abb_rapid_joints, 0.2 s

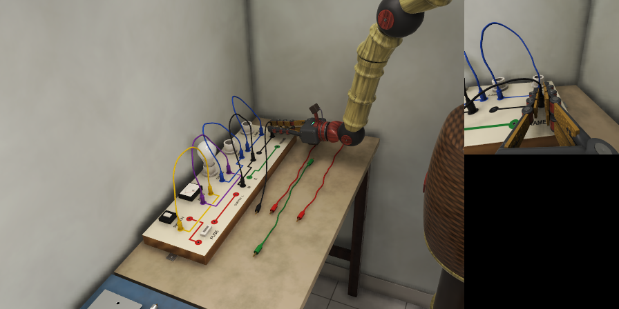R joints 27 49 73 45 157 69 4, 718 -239 73, 98 -9 -17, -9 -100 1, 9. Torso joints 393. Base. Camera 145 1004 878, 43 -71 -55, -88 -46 -9
MoveAbsJ [27.3,49.3,73.0,45.2,156.7,68.8,4.4], vmax, fine, tool0;
g_MoveTo 9.0;
Set_torso [393.0];
Set_base [0.0,0.0,0.0];

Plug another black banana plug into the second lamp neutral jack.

MoveAbsJ [27.1,50.2,73.8,43.9,156.8,67.1,4.7], vmax, fine, tool0;
g_MoveTo 6.9;
Set_torso [389.6];
Set_base [0.1,0.0,0.0];
